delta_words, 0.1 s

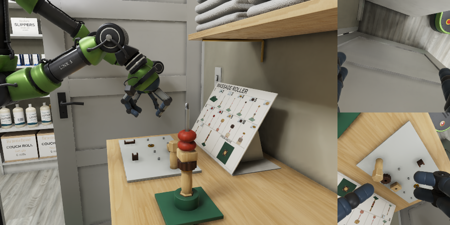R -63 163 699, 6 95 30, -95 -4 31, 50, tips 0 -34 131, 12 33 133, -12 33 132. L -136 271 1325, 0 100 0, -89 0 -46, 126, tips 0 75 145, 12 -74 147, -12 -74 147. Base. Camera 378, 0 22 98, 100 1 0

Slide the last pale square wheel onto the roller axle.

R right 15 down 17 away 75 tipnear 1 ccw 12 tipright 1 open 1t500500500i500500500m500500500 L right 0 tipaway 0 B500500500
